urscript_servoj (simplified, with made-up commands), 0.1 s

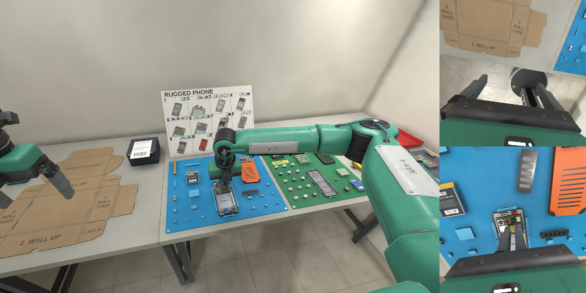R joints 86 34 -97 106 -96 82 72, 546 -114 24, 0 0 -100, 0 -100 0, 10. L joints 104 69 -82 125 -73 104 -122, 432 324 236, 0 0 -100, 0 -100 0, 110. Torso joints 601. Base. Camera 139 -16 551, 77 -15 -62, -19 -98 0
right: servoj([1.5087, 0.5962, -1.6890, 1.8490, -1.6669, 1.4332, 1.2586])
right: rq_move(232)
left: servoj([1.8165, 1.2097, -1.4301, 2.1868, -1.2801, 1.8180, -2.1214])
left: rq_move(0)
set_torso([0.601])
set_base([0.000, 0.000, 0.0000])

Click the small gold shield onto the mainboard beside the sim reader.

right: servoj([1.5076, 0.5938, -1.6895, 1.8478, -1.6682, 1.4323, 1.2591])
right: rq_move(238)
set_base([0.000, 0.000, -0.0001])
